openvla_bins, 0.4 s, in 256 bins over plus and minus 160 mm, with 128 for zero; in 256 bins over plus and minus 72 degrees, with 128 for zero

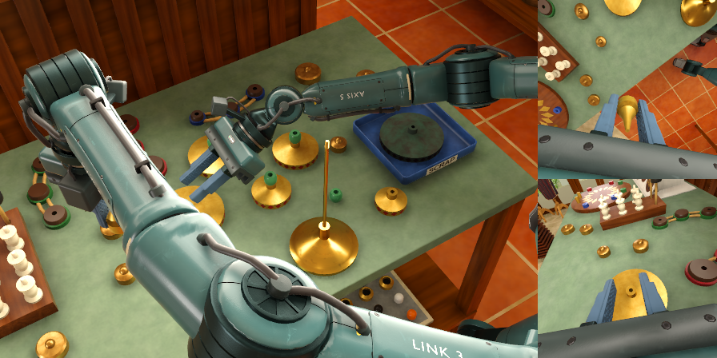R -129 13 1060, -74 65 16, -46 -67 59, 34. L -179 49 746, 6 64 77, 92 27 -29, 27. Base. Camera 891, -5 -64 -77

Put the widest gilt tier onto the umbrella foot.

122 148 146 128 128 128 79 128 128 128 128 128 128 0 128 128 128
